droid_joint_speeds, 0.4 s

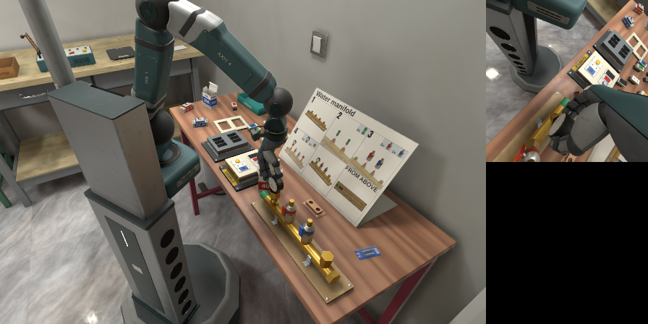R joints 73 7 125 49 -132, 139 -371 145, -31 -51 -80, 41 69 -60, 43, tips 15 17 124, 21 75 125, 4 76 125. Torso joints 591. Base. Camera -452 -621 721, 67 40 -62, 51 -86 -1

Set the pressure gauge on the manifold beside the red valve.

[0.00, 0.02, 0.01, -0.03, 0.02, 0.70, 0.000, 0.000, 0.000, 0.000, 0.000, 0.000, 0.000, 0.000, 0.000, 0.000, 0.000, 0.000, 0.000]
